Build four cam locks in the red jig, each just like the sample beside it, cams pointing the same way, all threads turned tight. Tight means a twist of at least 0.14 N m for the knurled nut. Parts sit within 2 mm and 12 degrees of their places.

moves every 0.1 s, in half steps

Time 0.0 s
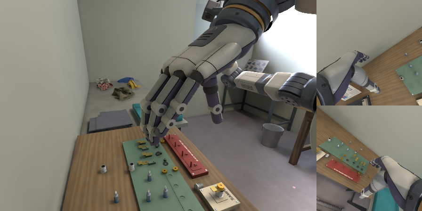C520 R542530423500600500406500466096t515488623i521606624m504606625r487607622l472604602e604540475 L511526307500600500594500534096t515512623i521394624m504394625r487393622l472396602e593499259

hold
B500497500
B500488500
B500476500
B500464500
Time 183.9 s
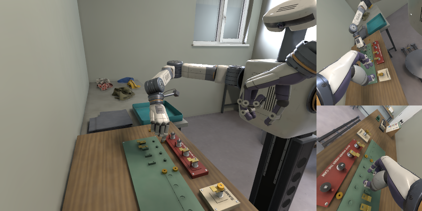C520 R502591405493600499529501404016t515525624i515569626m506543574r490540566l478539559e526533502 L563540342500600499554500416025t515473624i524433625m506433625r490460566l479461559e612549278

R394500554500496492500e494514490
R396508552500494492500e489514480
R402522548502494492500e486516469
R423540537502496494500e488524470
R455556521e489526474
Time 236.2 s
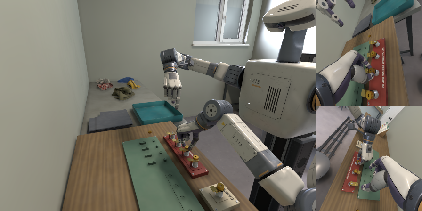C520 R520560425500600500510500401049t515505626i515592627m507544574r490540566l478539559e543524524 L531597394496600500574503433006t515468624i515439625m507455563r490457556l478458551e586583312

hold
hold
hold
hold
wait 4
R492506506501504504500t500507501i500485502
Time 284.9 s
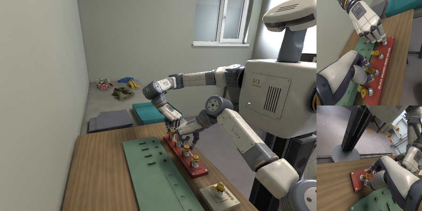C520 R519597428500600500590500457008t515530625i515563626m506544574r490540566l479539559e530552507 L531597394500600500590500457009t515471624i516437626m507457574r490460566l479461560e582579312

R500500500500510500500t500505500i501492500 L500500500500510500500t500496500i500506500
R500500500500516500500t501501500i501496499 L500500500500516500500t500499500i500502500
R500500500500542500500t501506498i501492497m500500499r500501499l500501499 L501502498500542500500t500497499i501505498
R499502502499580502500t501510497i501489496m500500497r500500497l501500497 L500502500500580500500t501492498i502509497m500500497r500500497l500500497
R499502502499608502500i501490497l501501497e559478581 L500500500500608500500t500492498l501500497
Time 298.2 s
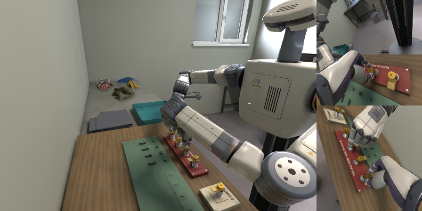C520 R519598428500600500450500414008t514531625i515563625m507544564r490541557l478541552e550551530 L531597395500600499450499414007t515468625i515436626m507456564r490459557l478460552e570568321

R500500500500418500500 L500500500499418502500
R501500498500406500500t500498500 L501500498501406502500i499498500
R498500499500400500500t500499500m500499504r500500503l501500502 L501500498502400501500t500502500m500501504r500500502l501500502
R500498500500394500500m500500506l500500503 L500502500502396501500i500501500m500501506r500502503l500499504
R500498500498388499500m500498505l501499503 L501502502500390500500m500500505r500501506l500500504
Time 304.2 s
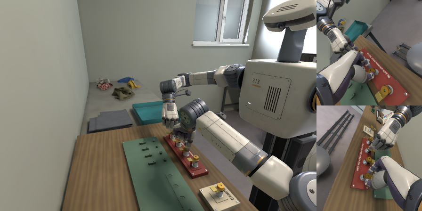C520 R519598428500600501498501400006t515532624i515561626m507544569r490540560l479539555e548553527 L531597394500600499498499400004t516467624i516438625m507457569r490460561l479460555e578572312

R502500501498594499500 L500500500500594500500m500500497r500500497l500500498
R502500501500584500500m500500497r500501498l500501498e509510505 L500498500500584500500
R500500500500554500500 L500498500500554500500m500500497r500499498l500499498
Rm500500497 L500498500500522500500
R500500500500504500500m500500497r499501499l500501499
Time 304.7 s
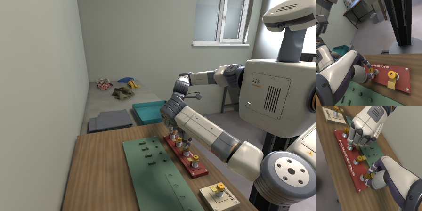C520 R519598428500600500445500416006t515531624i515561626m507544565r491540557l479540552e550554529 L531597395500600500445500417005t516467625i515438625m507457565r491459558l479460552e570568322

Lt499491497m500499498r499499499l500499499
Rm500501499 Li501507498m500499499
Rt501504499i501496499 Lt500496499i501504499
R500500500500498500500t500499500i500501500m500500501r501500500l500499500 L500500500500496500500t501500500i500499500m500501501r501501501l500501501
R500500500500474500500t500498500i500503500 L500500500500474500500t500503500i500498500
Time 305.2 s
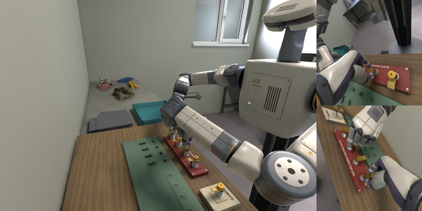C520 R519598428500600500445500416008t514531624i516561626m507545563r490541557l478541552e550554529 L531597395500600500446500416006t516467625i515437625m507456564r490459557l478459551e570568322

R500500500500440500500t500496500i499504500 L500500500500440500500t500504500i500497500
R500500500500414500500t500497500 L500500500500414500500t500503500
R501500498500404500500t500499500i499503500m500500501r500499501l501500501 L502502499500404500500t500503500i500499500m500500502r500500501l501500501
R500500500500400500500m500501503r499499502l500500503 L500500500500400500500m500500506r499500503
R500500500500394500500t501500500m499500505r499499506l500499503e452520449 L500500500500396500500r499501504l501501505
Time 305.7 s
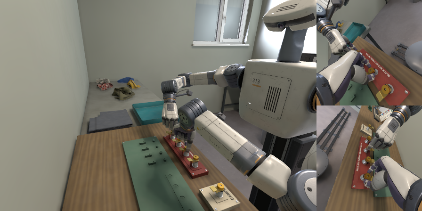C520 R519598428500600501509501400013t514528624i515566626m507545565r491540558l478540553e547555526 L531597394500600499510499401011t516472624i515434625m507457566r491459559l479460553e579573311

R498498499498388499500r499500504l500499506 L501500502502390501500m499500505r500502503
R501500498500382500500m500497505r500500503l501499504 L502502501501384502500t499500500m499499505r500501503l500501503
R501500498500380500500m500498505r500500502l501500504e435514412 L500500500501380502500m500500502r500500502l500500502
R500500500500404500500m500500505r500500502 L498498499502402501500m500500502r500500502l500500502
R498500499500448500500r500500502 L498498501502446501500m500500502r500500502
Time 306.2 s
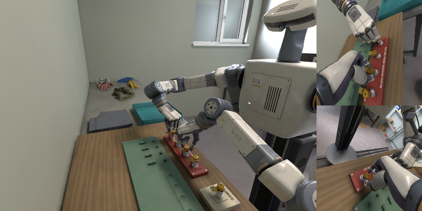C520 R519598428500600499587500450012t515528624i515567626m506542572r490540564l479539559e533559508 L531597394500600500587500450012t515472624i515434625m506457573r490461564l479461558e583577310

Rr500500502 Ll500500502
R500500500502498501500 Lr500499501l500500501
Lr500499501
R500500500 L500500500
hold
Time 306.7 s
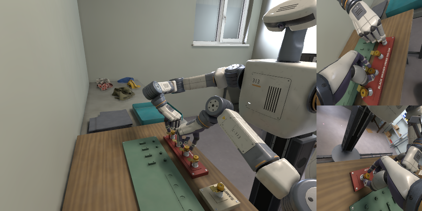C520 R519598428500600500590500457013t515528624i515567626m506544574r490540565l479539560e532559506 L531597395500600500590500457012t515472624i515434625m506457574r490460566l479461559e582578312

Rt500504501i501493500m500500501 Lt500495500i500504500
R502500501500502500500 L500500500498502499500
R502500501500506500500t500504500i501493499 L500500500498506499500t500495500i500504500
R500500500500514500500t499506500 L500500500500514500500i500505500
R500500500500528500500t500505498i501494498m500500499 L500500500500528500500t500497499i500503499
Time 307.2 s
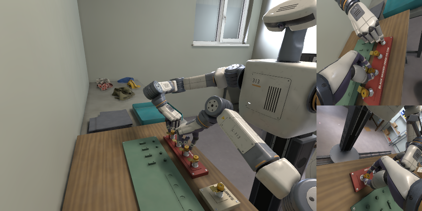C520 R519598428500600500587500451007t515531625i516562626m506544574r490540565l479539560e532559507 L531597395500600499587500451006t515469625i515438626m506457574r490460566l479461559e582577311

R500500500500562500500t501509497i501491497m500500497r500501498l500500498 L501502498500562500500t501493498i501507498m500500497r500499498l500500498
R500500500500594500500t502509497i502489497r500500497e548480573 L500502500500594500500t500491497i501508497r500500497l501500497
R499500502500612500500i501490497m500500497r500500497l501500497 L500500500501612498500t500490497m500500497
R499500502499614502500m500500497r500500497 L500500500501614498500m500500497r500500497l501499497e479478509
R499500502498608501500m500500497r500500497l501501498 L500498500502608499500t500492498m500500497r500500497
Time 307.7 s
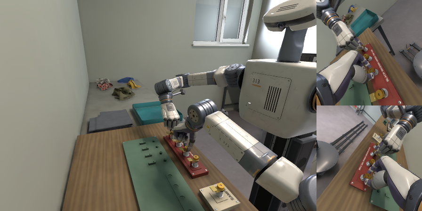C520 R519598428500600501522501403006t515532624i515561625m506544570r490540562l479539556e543555522 L531597394500600499523499403005t516467624i515438625m506456570r491460562l479460556e581572308

R500500500498602501500m500500497r500500497l500500498 L500500500502602501500m500500497l500500498
R500500500498598499500 L500498500500598500500i502509498m500500497r500500497l500500498
R502500501500594500500m500500497r500501497l500500498 L500500500500596500500
R502500501500582500500e509514505 L500500500500584500500m500500497r499499497l500499498
R500500500498552501500m500500497r500501498l500501498 L500500500500550500500
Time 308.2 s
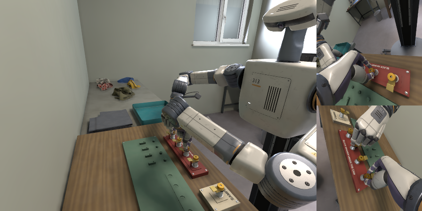C520 R519598428500600500448500415006t515531624i515561625m507544566r490541558l479540553e550552529 L531597395500600500447500415005t515467624i516438626m507456566r490459558l479460553e571567319

L500498500500518500500m500500497l500499498
Rm500500497r500501499l500501498
Lm500499498r500499499l500499499
Ri501492498m500501499 Lt500492498i501508498
Rt501504499i500496499 Lt500496499i500503499
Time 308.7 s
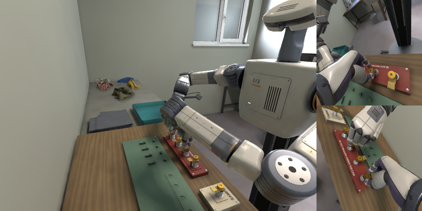C520 R519598428500600499445499417006t514531624i515561626m507545563r490542557l478541551e551553529 L531597395500600500445500417006t515468624i516438626m507455563r490458556l478458551e570567321

R500500500502496501500t500499500i500501500m500500501r500499500l500500501 L500500500500496500500t500501500i500499500m500501501r500501501l500501500
R500500500502470501500t500497500i500502500 L500500500500470500500t500503500i500497500
R500500500501436498500t500496500i500504500 L500502500500436500500t500504500i500496500
R500500500501414498500 L500502500500414500500
R501500498500404500500 L500500500499404502500t500502500m500500502r500500501l501500501
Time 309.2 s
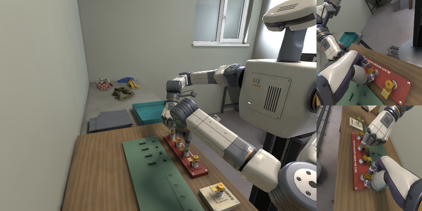C520 R519598428500600501486501401012t514527624i515565626m507544564r490541557l478541552e550552529 L531597395500600499486499401012t515472625i516434626m507456564r490459557l478459551e575570314

R501500498500400500500m500498503r500499502l501498503 L500500500499400502500m500500505r500500504l501501503
R498498499498394499500t501500500m500499507r500501505l500499503 L502500501500394500500i499500500m500500506r500501504e539520463
R500500500498388499500r500500505l501498504 L502500501502390501500m500500506r500500506l500501506e534540489
R500500500500382500500m500500505l500500504 L500500500502384501500m500500505
R501500498500378500500r499500502l501500504 L500500500502380501500m500500502r500499503
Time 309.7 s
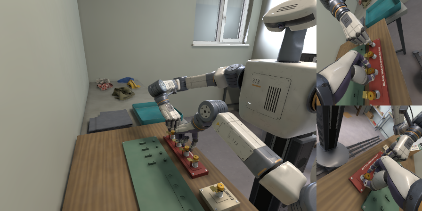C520 R519598428500600500572500431012t515527624i515566626m507543571r491541562l479539557e538559515 L531597394500600499572500431012t515472624i515433626m507457572r490460564l478461558e584577308

R500500500500406500500m499500502r499500502l500500502 L498498501502406501500m499500502r500500502l501500502
R500500500502452501500m499500502r500500502l500500502 L498498501499450502500
R499500502502486501500m500501502r500500502l500500501
Rr500500502 L502502501498498499500
Rm500501501
Rt500505500i500494500 Lt500495500i501506500
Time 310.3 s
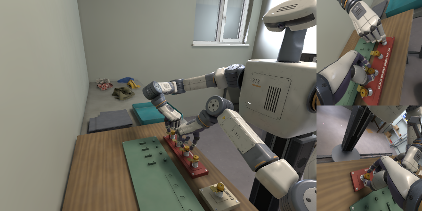C520 R519598428500600500590500457013t515527624i515566626m507543574r490541566l478539560e532561505 L531597395499600500590500457012t515472624i515433626m506457574r490460566l479461559e582579313

R501500498500502500500 L500500500500504500500
R502500501500506500500t500505500i500493500 L500500500500506500500t500495500i500507500
R502500501500514500500t500501500i500497500 L501500498500514500500t500499500i500503500
R500502500500530500500t500505499i501494498m500500499l501500499 L501502498500528500500t500495498i500506498
R500502500500564500500t501509497i502490496m500500497r500500497l501500497e531486552 L500502500499564498500t500491497i501510496m501500497r500500497l500500498
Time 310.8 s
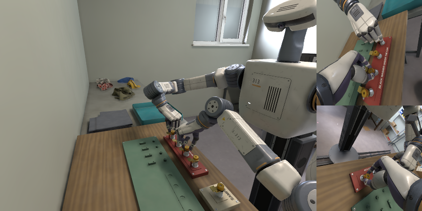C520 R519598428500600500585500448007t515530625i515561626m506544574r490541566l479539560e533561508 L531597395499600500585500448006t515469625i515438626m506457574r490460566l479461559e583579311

R500502500502598501500 L500502500499598498500e503476474
R499500502500616500500t501511497i501490497m500500497r500500497 L500500500500616500500m500500497r500500497l501500497
R499500502498616499500m500500497r500500497l501500497 L500498500502616501500m500500497r500500497
R499500502498608501500t502510498m500500497 L500498500502608499500m500500497r500500497l501499498
R500500500499602502500 L498498499501602498500m500500497r500500497l500500498
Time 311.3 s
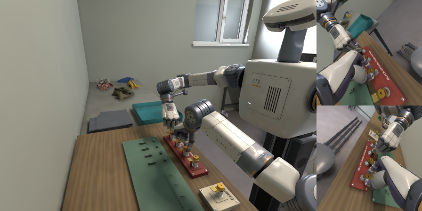C520 R519598428500600500512500401006t514532624i515561626m506544569r490540561l479539555e546555525 L531597394500600499512499401005t515468624i515439625m507457569r490460561l479461556e580572310

R500500500499598502500t502509498m500500497r500501497l500500498 L498500499500598500500
R502500501500596500500 L500500500500598500500m500500497r500499497l500500498
R500500500498580499500e509514505 L500498500500580500500
R500500500498546499500m500500497r500501498l500501498 L500498500500546500500
Lm500499497r499499498l500499498
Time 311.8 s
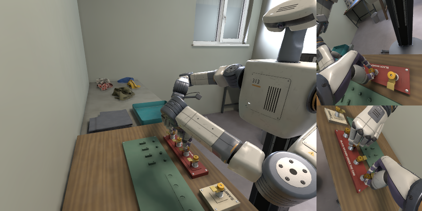C520 R519598428500600500446500416006t514531625i515560626m506544566r490541558l479540553e551555529 L531597395500600500445500416005t515468624i515439625m507456566r490459558l479460553e570568321

hold
Rm500501498r499501499l500501499
Rt502508498i501492498 Lt499493498i501507498r500499499
Rt501503499i501497499m499500500r500500499 L499500502500498500500t500498499i501503499r500499500
R500500500500494500500t500499500i500501500m500499501r501499501l500499501 L500500500500492500500t500501500i500499500m500500501r500500501l500500501
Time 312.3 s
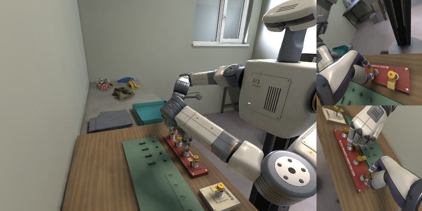C520 R519598428500600500445500416007t514531624i515561626m506545563r490542556l478541551e551555529 L531597395500600500445499417006t515469624i515439625m507455563r490458556l478459551e570568321

R500502500500464500500t500497500i500503500 L500500500500464500500t500503500i500497500
R500502500500432500500t500495500i499505500 L500500500500432500500t500503500i499497500
R500500500500410500500t500496500e486496490 L500500500500410500500
R501498498500404500500t500498500m500500501 L500500500502404501500i500498500m500501503r500500502l501501502
R498498499500398500500m500498503r500499502l501500502 L500500500502400501500m500502504r500501504l501502503
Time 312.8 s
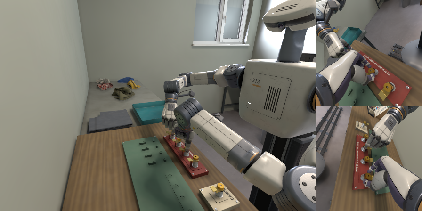C520 R519598428500600501497501400014t514526624i515566626m507544564r491541557l478540552e548554527 L531597395500600499498499400011t515472624i515435625m507456565r490458558l478460553e578571312

R500500500500392500500t501501500m500499507r499499506l501499505 L500500500500394500500i500499500m500500503r500501503l501502503
R500498500498386499500 L500500500500386500500m500500507l500500504
R501500498500382500500e436522416 L502500501502382501500r500500502e513528504
R501500498500382500500m500500502r500500502l500500502e435506412 L502500501501382502500l500499503
R498500499500416500500m500500502r500500502l500500502 L498498499501416502500m499500502r500500502
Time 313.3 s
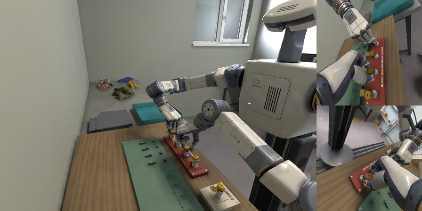C520 R519598428500600500581500442013t515527624i515567626m507543571r490540563l479539557e534560510 L531597394500600500581500442012t515472624i515434625m507457573r490459562l478461558e583577309

R499500502500460500500m500500502r500500502 L498498501499460502500r500500502
R501500502502490501500r500500502l500500502 Lr500500502l501500501
Rm499501502 Lr500500502
Lr500500502
Rt500505500i501493500 Lt500496500i500505500
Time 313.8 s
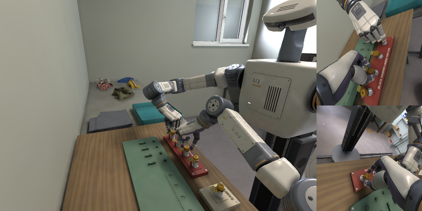C520 R519598428500600500590500457013t515527624i515567626m506543574r490540566l478539560e532560506 L531597395499600499590500457011t515472624i515434625m506457574r490459565l479461560e582578311

R498502499500502500500 L500500500501502498500
R498500499500508500500t500505500i501492500 L500500500501506498500i500505500
R500500500500516500500t500501500i500496499 L500500500500516500500t499496500i500504500
R500500500500534500500t500505498i501492497m500500499r500500499l501500499 L499500498500536500500t500498500i501504499
R500502500500568500500t501509497i502489496m501500497r500500497l501500497 L501502498500570500500t500494498i501508497m500500498r500500498l500500498
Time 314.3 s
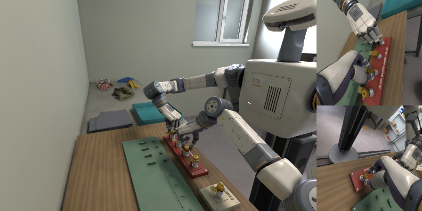C520 R519598428500600500585500447007t515530625i516561626m506544574r490540566l479539560e533560508 L531597395500600499584500446006t515469625i515438626m506457574r490459566l479461560e583577310

R500502500500600500500t501510497i501491497 L501502498500598500500t501493498i502509497m500500497r500500497
R499500502499614502500m500500497r500500497l501500497e560470583 L500500500500612500500t500491497i502510497l501500497
R499500502499614502500m500500497r500500497l501500497 L500500500501612498500m500500497r500500497e473478513
R499500502498608499500t502509498m500500497 L500500500501608498500t500492498m500500497r500500497l501500498
R500500500498600499500m500500497r500500497l500500498 L500500500500602500500m500500497l500500498
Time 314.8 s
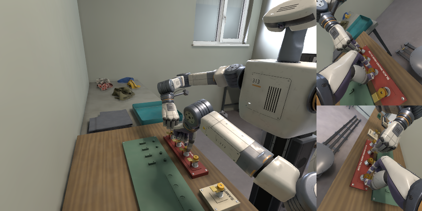C520 R519598428500600501510501400006t515531624i515560626m507544569r490540561l479539555e546554526 L531597394500600499511499401005t516468624i516439625m506457570r490460562l479460556e579571309

R500500500498596501500m500500497r500500497l500500498 L500500500500598500500m500500497r500500497l500500498
R502500501499594502500e519502514 L500500500500594500500
R500500500500576500500m500500497r500501498l500501498 L500500500501576498500m500500497r500499497l500499498
R501500498498544499500 L498498499500544500500
Rm500500497r500501498 L500500500500514500500m500500497l500499498
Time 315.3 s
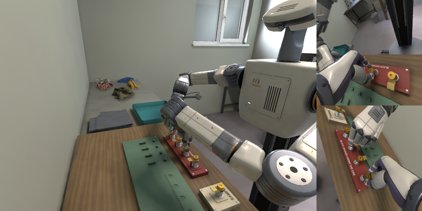C520 R519598428500600500446500416006t515531624i515560626m507544565r490541558l479540552e550553529 L531597395500600500445500416005t516468624i516439625m506456565r490459558l479460553e570566321

R500500500
Rm500501498r499501499l500501499 L500500500m500499498r499499499l500499498
Rt501507498i501493498 Lt500493498i500507498l500499499
Rt500503499i500497499m500500501r500501500 L500500500500498500500t500497499i500503499m500500501r500499500l500500501
R500500500500494500500t500499500i500501500m500499501r501499500l500499501 L500500500500492500500t500501500i500499500r501501501l500501501
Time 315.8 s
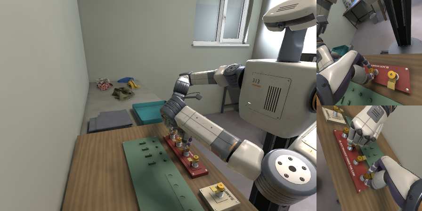C520 R519598428500600500445500416007t514531624i515561626m507545563r490542557l478541551e550553529 L531597395500600500445500416006t516469624i516439625m506456563r490458557l478458551e570566321

R500500500502464501500t500497500i499503500 L500500500500464500500t500503500i500497500
R500500500502432501500t500496500i499504500 L500500500500432500500t500503500i500497500
R500500500500410500500i500503500 L501500498499410502500
R501500498498402499500t500499500i500503500m500500501r500500501 L501500498499404502500i500498500m500500502r500501502l501500502
R498500499500400500500m500498503r500498503l501499502 L500500500502400501500r500502503l500500502
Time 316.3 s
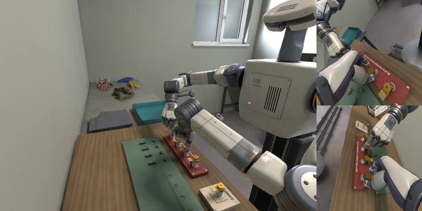C520 R519598428500600500498500400013t514527624i515565626m507544564r491540557l478540552e548554527 L531597394499600499498499400011t516472624i516435625m506456565r491459558l478459553e578570311

R498498499500392500500t501501500m500499507r499500505l501499505 L499500502502394501500m500500502r499500502e539528471
R500500500500386500500m500501505r499500504e441524430 L500502500502388501500m500500502r499500502l500500502e531542494
R501500498500382500500m500500504r500500503 L500500500500382500500i499500500m500502504r500500502
R500500500500382500500r500501504l500500502e435506412 L500498500502382501500m500502505r500500502
R500500500501416498500m499499503l500500502 L499498502501416502500r500500502l500500502
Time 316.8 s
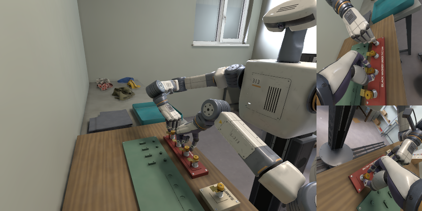C520 R519598428500600499581500442012t515528624i515567626m507543571r490540563l479539557e534559510 L531597394500600500581500442011t515472624i515434625m506458570r490460562l478460556e583578310

R500500500502460499500r500500502 L498500501499460502500r500500502
R502500501502490501500r500500501l500500501 L498500499498490499500m500499502r500500502
Rm500501501l500500501 L500500500r500500502l500500501
Rm500501501 Ll500500501
Rm500501501 Lm500499501r500499502l501501502
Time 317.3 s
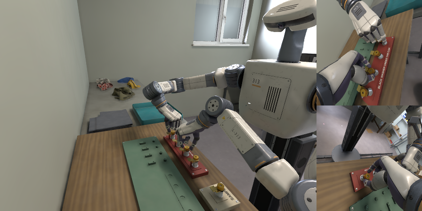C520 R519598428500600500590500457012t515528624i515567626m506543573r490540565l478539559e531559506 L531597395500600500590500457011t516472624i515434625m506458572r490460565l478460558e582579312

R498502499500502500500t500505500i500493500m500501501r500500501 Lt500496500i501505500m500499502
R499502502500504500500 L500502500500502500500
R499500502500508500500i501493499 L500502500500508500500t499496500i500506500
R500500500500516500500t499500500i501497499 L500502500500518500500t499501500i500506500
R500500500500542500500t500504499i501493498r500500499 L500500500500542500500t500497499i500504499r500500499
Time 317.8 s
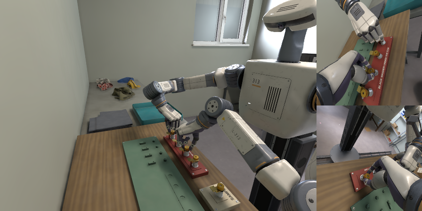C520 R519598428500600500588500452007t515530625i516561626m506544574r490540566l478539560e532559507 L531597395500600500588500452007t515470624i515439626m506457574r490459566l479461559e583579311

R500500500500580500500t501510497i501490497m500500497r500500497l501500497 L501502498498580499500t501492498i502508497m500500497r500500497l500500498
R499500502500608500500 L502500499498606499500t501490498e500474479
R500500500500616500500m500500497r500500497 L500500500501616498500i501509497m500500497r500500497l501500497
R500500500499612502500m500500497r500500497l501501497 L500500500502614499500i501510497m500500497r500500497
R500500500498606501500m500500497r500500497 L498498499502606499500t499492498m500500497l501499498
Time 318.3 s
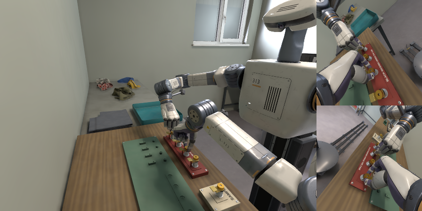C520 R519598428500600501523501403006t515531624i515561625m506544570r490540562l479539556e544555524 L531598395500600499523499403005t516468624i515439625m507457571r490460562l479460556e581573309

R500500500498602501500t502508498m500500497r500500497 L500500500502600501500m500500497r500500497l500500498
R502500501498594499500m500500497r500500497l500500498 L500500500500596500500
R502500499500592500500 L500500500500594500500m500500497r500500497l500500498
R500500500498566499500t502509498m500500497r500501497l500500498 L500498500500566500500
R501500498498534499500 L500500500500532500500m500500497r500499498l500499498
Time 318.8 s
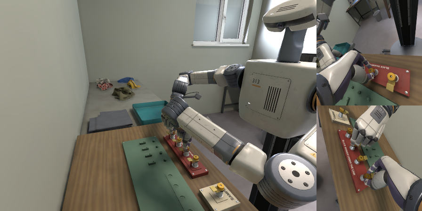C520 R519598428500600500448500415006t515531624i515560625m506544566r491540558l479540553e550552529 L531597395500600500448500415005t515468624i515439625m507456566r491460559l479460553e570568320

Rm500500497l500501499
Lm500499498r499499498l500499498
R500500500m500501498r499501499l500501499
Rt502506499i501494499 Lt500495498i501506498
R500500500502498501500t500501500i500499500m500500501r501500500l500499500 L500500500500498500500t500499500i500501500m500501501r501500501l500500501
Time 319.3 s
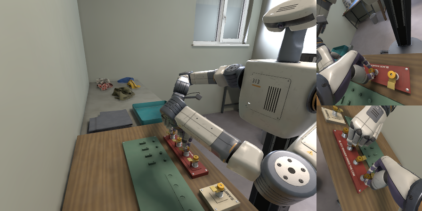C520 R519598428500600500445500417007t514531624i516561626m506545563r490542556l479541551e550552529 L531597395500600500445499417006t515468624i515439625m507455564r490459556l478459551e570568321

R500500500502486501500t500498500i500502500r501499501l500499501 L500500500500486500500t500501500i500498500
R500500500500454500500t500496500i499503500 L500500500500454500500t500503500i500496500
R500500500500424500500t500496500i499503500 L498500499500424500500t500504500
R500500500500408500500t500498500 L501500498500406500500t500503500
R501500498500400500500i500502500 L500500500502402501500i500498500m500500504r499501502l501502503
